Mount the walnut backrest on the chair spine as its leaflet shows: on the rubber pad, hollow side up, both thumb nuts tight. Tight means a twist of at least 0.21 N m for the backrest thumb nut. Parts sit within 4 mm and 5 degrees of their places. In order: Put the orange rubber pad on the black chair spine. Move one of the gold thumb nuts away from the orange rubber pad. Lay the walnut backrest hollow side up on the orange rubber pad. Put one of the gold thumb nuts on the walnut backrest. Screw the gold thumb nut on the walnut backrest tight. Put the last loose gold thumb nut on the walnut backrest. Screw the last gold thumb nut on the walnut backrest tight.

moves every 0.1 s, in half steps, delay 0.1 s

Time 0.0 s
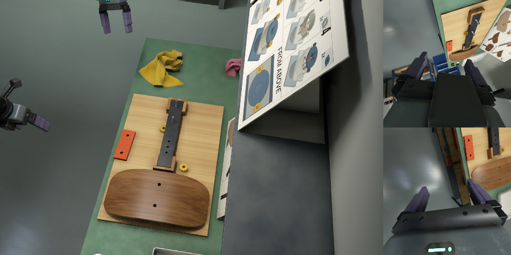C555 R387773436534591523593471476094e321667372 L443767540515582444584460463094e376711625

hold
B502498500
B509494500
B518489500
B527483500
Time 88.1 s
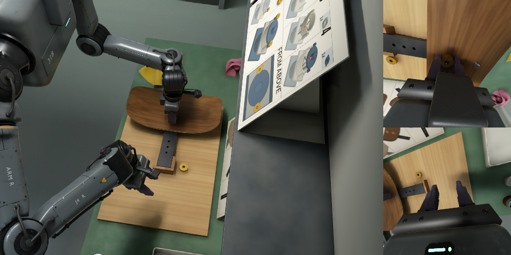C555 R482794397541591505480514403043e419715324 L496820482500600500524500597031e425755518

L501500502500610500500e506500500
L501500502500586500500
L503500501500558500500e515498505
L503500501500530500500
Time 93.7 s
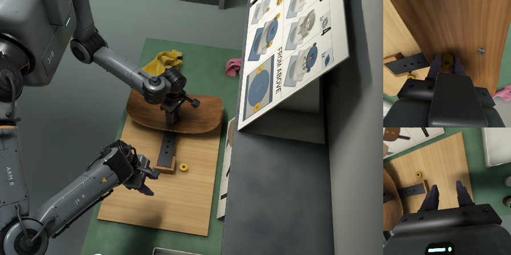C555 R482794397541591505480514403043e419715324 L496820482500600500558500581031e422755509

L501500502500536500500
L501500502500566500500
L501500502500596500500
L501500502500612500500
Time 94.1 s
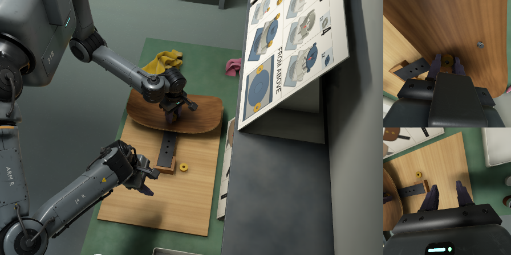C555 R482794397541591505480514403043e419715324 L496820482500600500584500554031e419755512

L501500502501616502500
L501500502501616502500
L501500502501616502500
L501500502501616502500
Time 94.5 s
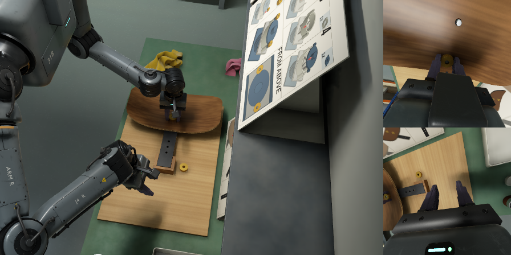C555 R482794397541591505480514403043e419715324 L496820482500600500598500482031e417755515

L501500502501614502500
L503500501501614502500
L503500501501616502500
L503500501501616502500
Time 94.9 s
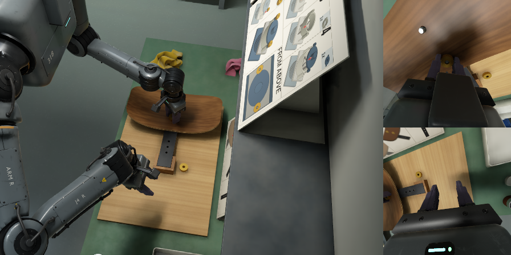C555 R482794397541591505480514403043e419715324 L496820482500600500550500413031e414755517

L503500501500616500500
L503500501500616500500
L503500501500616500500
L503500501500614500500
